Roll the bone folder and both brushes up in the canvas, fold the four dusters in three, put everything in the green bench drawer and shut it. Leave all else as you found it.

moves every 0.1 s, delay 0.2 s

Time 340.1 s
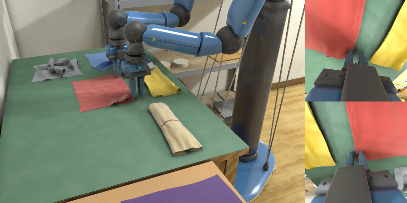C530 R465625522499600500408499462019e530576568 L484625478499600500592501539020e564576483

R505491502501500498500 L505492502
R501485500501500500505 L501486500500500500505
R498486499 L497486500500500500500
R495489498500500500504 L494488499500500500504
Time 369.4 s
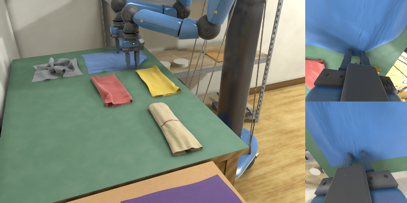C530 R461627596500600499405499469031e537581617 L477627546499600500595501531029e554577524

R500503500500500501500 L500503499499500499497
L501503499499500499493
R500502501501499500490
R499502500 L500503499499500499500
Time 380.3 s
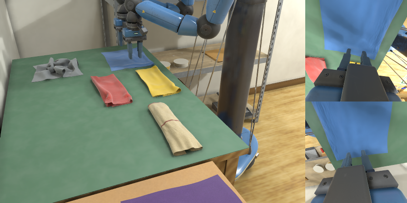C530 R465618597498600499405497469032e540581617 L480618553498600499595502531034e553576527

L498502499500500500500
hold
hold
hold
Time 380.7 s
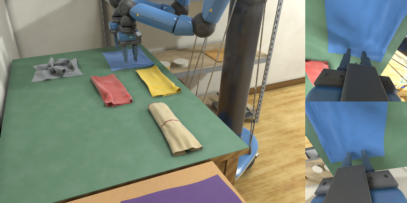C530 R460621595501600500405501469032e535580616 L475621551500600501595499531034e550575527

R501505501 L501505501
R502510502500501500503 L501509502
R502511503 L502511503500501500500
R502510503 L502510502500501500500
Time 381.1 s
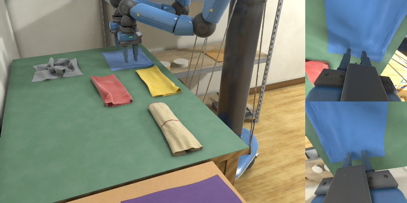C530 R461622595501600500405501469032e536580616 L475622551500600500595500531034e550575527

R502506502501500500500 L502506501
hold
hold
hold
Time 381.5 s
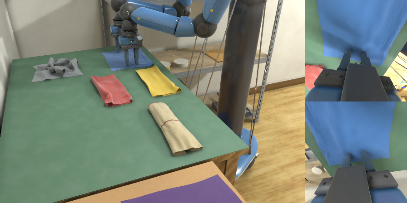C530 R462626597501600500405501470035e537581617 L476626552501600500595499530034e551575527

L500500500
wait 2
R500500500 L500500500
R500501500 L500501500
R500502500 L500502500
L500502500
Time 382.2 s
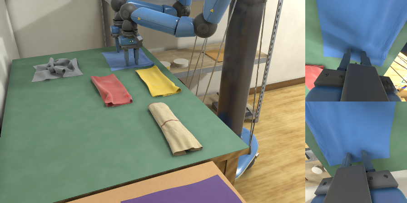C530 R462626597501600501405501470035e537581617 L476626552500600500595499530034e551575527

R500501500
R500502500 L500501500
R500502500500500500496 L500502500500500499496
R500502500500500500494 L500503500
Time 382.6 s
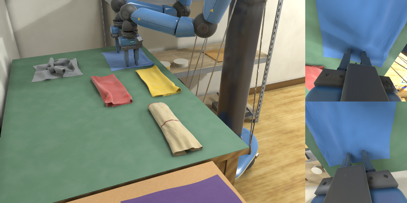C530 R462627597501600501405501470035e537581617 L476627552500600500595499530034e551575527

R500502500500500499490 L500503500500500499490
R500502500500500499490 L500502500500500499490
R500502500500500499500 L500503500
R500503500500500499497 L500503500501500499500
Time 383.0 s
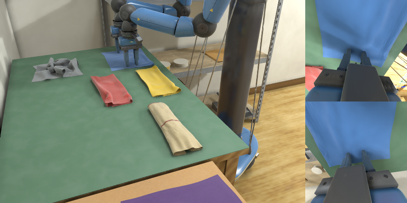C530 R462627597501600501405501470031e537580617 L476627552502600500595498530034e550575527

R500503500500500499492 L500503500501500498494
R499502500500500499500
R499502500500500499500
R500503500500500498497 L500503500500500499490
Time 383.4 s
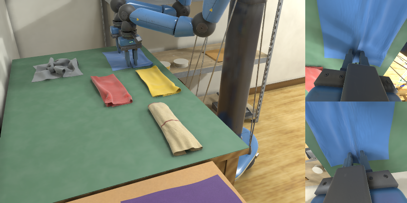C530 R462627597502600501405502470025e536580617 L476627552503600501595497530024e549575527

R500502500500500498493 L500503499501500498492
L500503499501500498500
R500502500500500499494 L500503499500500499494
R500503500500500500494 L501503500500500500495
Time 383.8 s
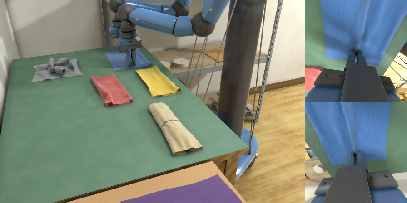C530 R462627597504600501405504470011e535580616 L476627552504600502595495530011e549574527

R500502500500500501500 L502503500500500500500
hold
L501503500
hold
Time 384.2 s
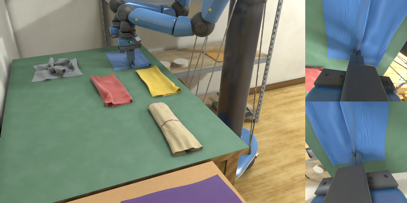C530 R461627596504600501405504470003e535580616 L475627552504600502595495530003e549575527

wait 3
R502495500499500501500 L503496500499500502500
R504487501499500503500 L505488500498500504500
R505483502499500504500 L505483501498500504500
R506483502499500504500 L506482501499500504500
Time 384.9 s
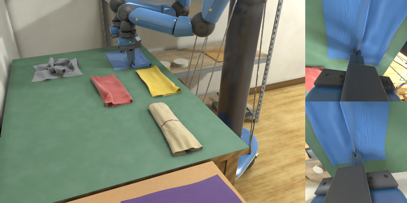C530 R462626596503600501405503470003e536581616 L476626552503600501595496530003e550575527

R506483502498500504500 L507483502499500504500
R507484502498500504500 L507485502498500505500
R508485503499500504500 L508485502498500505500
R508486504499500504500 L509485502499500504500
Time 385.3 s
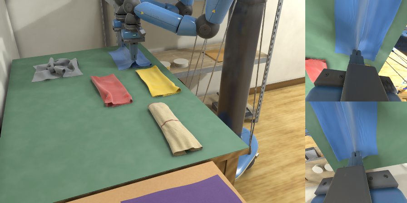C530 R464618597497600499405496470003e541581618 L478619553497600499595503530003e554576527

R510486504499500504500 L511486503499500504500
R511486504499500505500 L512487503498500504500
R512487504499500505500 L512488503498500504500
R512489505498500504500 L512488504498500504500
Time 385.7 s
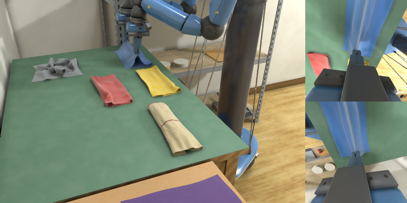C530 R468612599490599497405490470003e546581619 L482612554490599497595511530003e559578526

R512490505498500504500 L513490504499500504500
R513491505499500503500 L514492504499500503500
R514492505500500503500 L514492504499500503500
R515493505499500503500 L515492504499500503500
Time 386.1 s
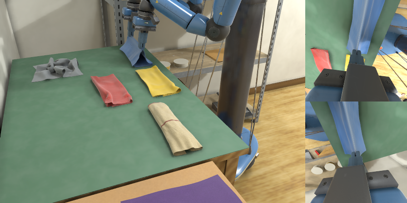C530 R472607600484599494406483470003e555580621 L487607555484599495594517530003e564579525

R516494506499500503500 L516494505499500503500
R515494506499500503500 L515495505498500503500
R509496503 L509497503
L503499500
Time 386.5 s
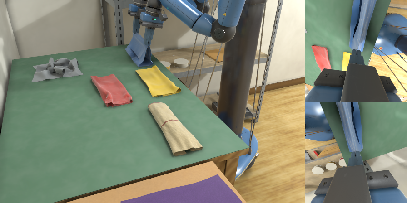C530 R480604603479598493407478471003e564578623 L494604557478597493593523529003e569580524

hold
R499501500
hold
hold
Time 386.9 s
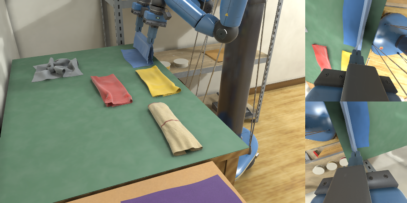C530 R482603603478597492407476471003e567577624 L497603558477597492593524529003e571580523

hold
hold
hold
hold
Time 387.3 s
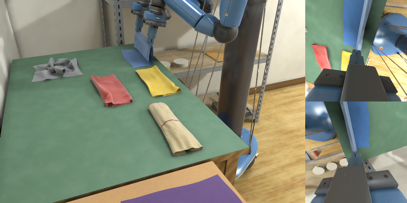C530 R482603603478597492407476471003e567577624 L497603558477597492593524529003e571580523

hold
hold
hold
hold
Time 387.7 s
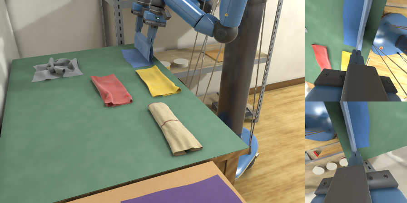C530 R482603603478597492407476471003e567577624 L497603558477597492593524529003e571580523

hold
hold
hold
hold
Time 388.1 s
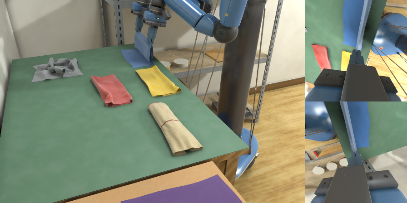C530 R482603603478597492407476471003e567577624 L497603558477597492593524529003e571580523

R503505502501500500500 L503505501501500499500
R505511503 L504510501501500498500
R503512502501500498500 L502510500501500498500
R499509500501500498500 L500509500501500498500
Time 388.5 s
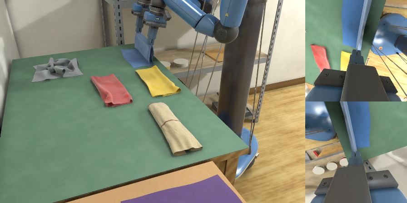C530 R482604604478597493407477471003e568577624 L497604558478597493593524529003e571580523

R495508499501500498500 L496508498501500497500
R491507498502500497500 L492507496501500497500
R489507497502500496500 L489507496501500497500
R487506496501500497500 L488507496501500497500
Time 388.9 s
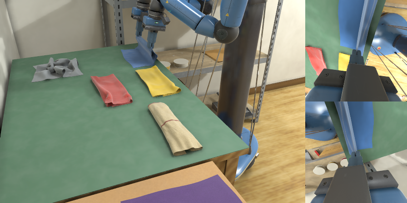C530 R482609604481598494407480470003e568577624 L496609558482598495594519529003e571580523

R488506496501500497500 L488506496501500497500
R489506497501500497500 L488506496501500497500
R490506497501500497500 L489507496500500497500
R491507497502500497500 L491507496501500496500
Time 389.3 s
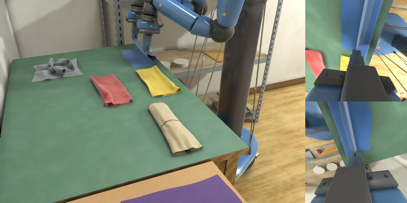C530 R477611602486599495406485470003e559579622 L492611557486599496594515530003e567580524

R491507497502500497500 L491507497501500496500
R490507497501500497500 L491507497501500497500
R491507497501500496500 L491507497501500497500
R492507497501500496500 L492507497501500496500
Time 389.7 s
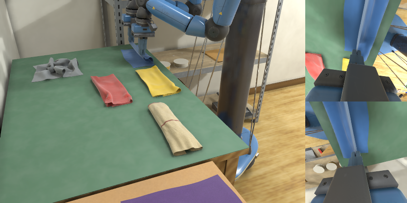C530 R473615600491600498405491469003e553580621 L487615555492600498595508530003e562579525

R491507497501500497500 L492507497501500496500
R491508498501500497500 L491507497501500497500
R491508497502500497500 L491508497501500497500
R492508497502500496500 L491508497501500497500
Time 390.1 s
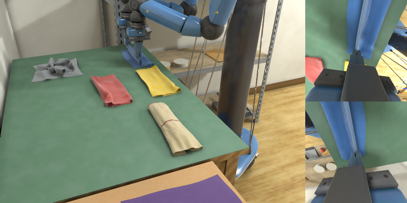C530 R468618599497600499405496469003e546581619 L483618554498600500595502530003e558577526

R492507497501500496500 L492508497501500496500
R492507498501500496500 L492507497501500496500
R492508498501500496500 L492507498501500496500
R492508497501500497500 L493507498501500497500
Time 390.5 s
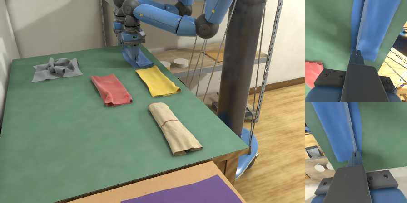C530 R465622598503600501405503469003e539581617 L479622553503600501595497530003e553576527

L496505498
hold
R501500500
hold
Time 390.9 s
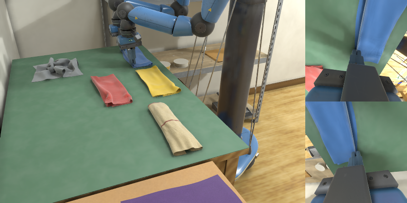C530 R462624597506600502405507469003e534580616 L477625552507600502595493530003e549575527

hold
hold
hold
R500501500
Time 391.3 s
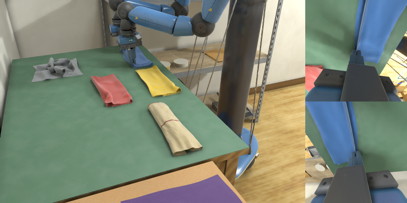C530 R462625597506600502405507469003e535580616 L477624552507600502595493530003e549575527

hold
hold
hold
hold
hold
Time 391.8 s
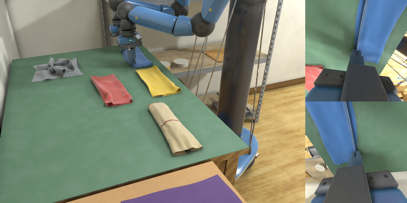C530 R462625597506600502405507470003e535580616 L477624552507600502595493530003e549575527

hold
R499500500500500500507 L498500500500500500507
R497499499500501501515 L496500499500499501515
R496499499500501502500 L495500499499499502500
R495500498499500503518 L495500498499500503518
R493501498499500503500 L493501497499500503500
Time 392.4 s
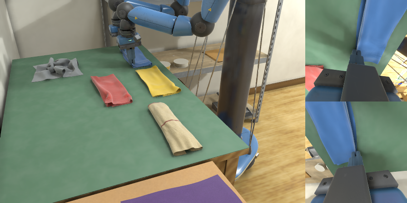C530 R462625597506600502405506470003e534580616 L476625552506600502595494530003e548574527

R491501498499500503511 L491501496499500503500
R488500497499500503500 L489500496499500503500
R488500497499500503500 L489500496499500503503
R488499497499500503500 L489500495499500503500
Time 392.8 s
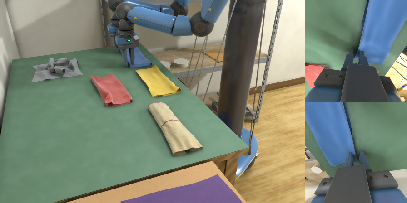C530 R458625596501600501405501470023e534580616 L472625551501600501595499531021e548574527

R489499497 L490499495499500502500
R494499498500500501500 L494499497
R498499499500500501500 L498499499500500501500
L500500500
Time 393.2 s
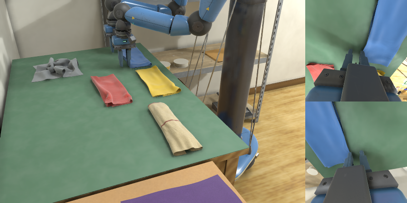C530 R453625595498600500405498470023e531580615 L468625549498600499595502531024e546573527

hold
R501500500
hold
hold
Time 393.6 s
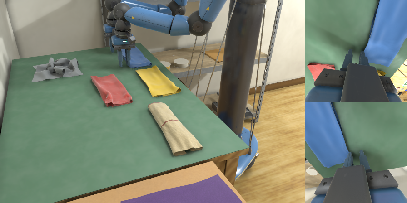C530 R453625595497600500405497470023e531580615 L467625549497600499595503531024e546573527

R501499500
hold
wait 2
R489490496499500502497 L489489498499500502497
R478481491498500504494 L477480495498500504494
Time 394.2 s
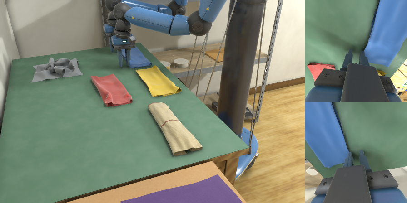C530 R453625595497600500405497470023e531580615 L467625549497600499595503531024e546573527

R473480489498500505500 L473480494498500505500
R473485489498499505496 L473485493498500505489
R473490487498499505500 L473489491498500505500
R473493486498499505496 L474492490498499505497
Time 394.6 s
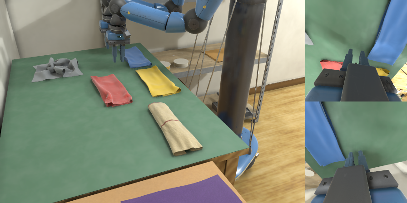C530 R446619592492600498405492470017e525579613 L460619547492600497595508530020e541571528

R472494485498499506500 L474494490498499506500
R471495484498498506500 L474495490498499506500
R470496483498498505500 L474497490498498505500
R470496483498499505491 L473497490498498505491
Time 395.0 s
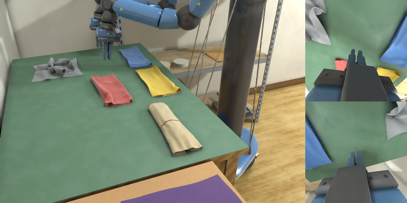C530 R433615586484599495406483469009e517577611 L448615543484599494594517531010e534567528

R470497482498499506500 L472498489498499506500
R471498482498499505500 L474498490499499506500
R482499488499499503500 L485498494
hold
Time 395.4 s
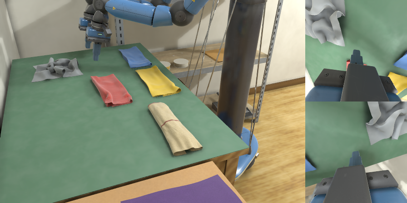C530 R422614579478597492408477468000e508573607 L437614539478597491592523532000e527563528

hold
hold
hold
hold
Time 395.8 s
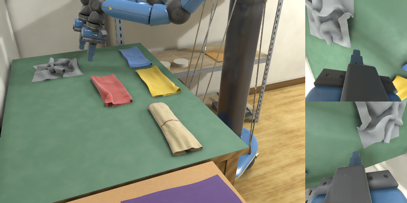C530 R415614575474596491410473467000e505571606 L432614537474596491590527533000e525562528

R487504494 L487504496
R474508489 L476508492
R471509489 L474510492500500499500
R476510491500500499500 L477511493
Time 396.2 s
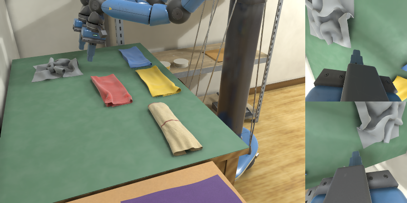C530 R415614575474596490410473467000e503570605 L431614537474596491590527533000e523560528

R483510493 L484510495
R490510495 L491510497500500500500
R496510498 L497510499
R499510500 L499510500
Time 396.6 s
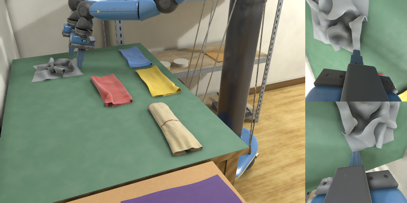C530 R402619570476597491409474467000e493564601 L420619534475596491591526533000e513550527

R500511500 L500512500
R500511500 L500511500
R500508500 L500507500
hold
